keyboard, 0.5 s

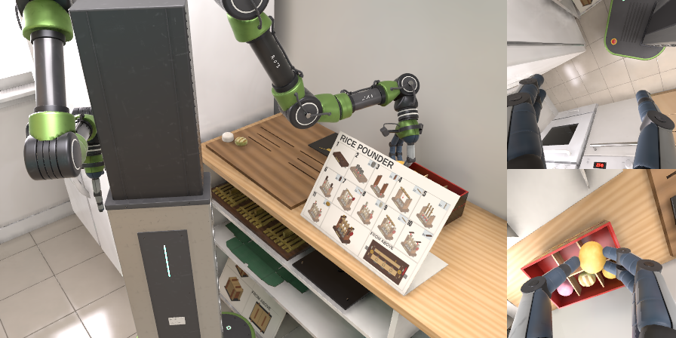R 449 828 1255, -4 100 -4, -21 3 98, 31, tips 0 -24 145, 12 24 147, -12 24 147. L -488 864 1194, -3 97 25, 12 25 -96, 126, tips 0 75 145, 12 -74 147, -12 -74 147. Base. Camera 987, -1 56 83, 100 2 0

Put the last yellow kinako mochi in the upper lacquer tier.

R> d61 f23 s76 i2 e11 l2 x14
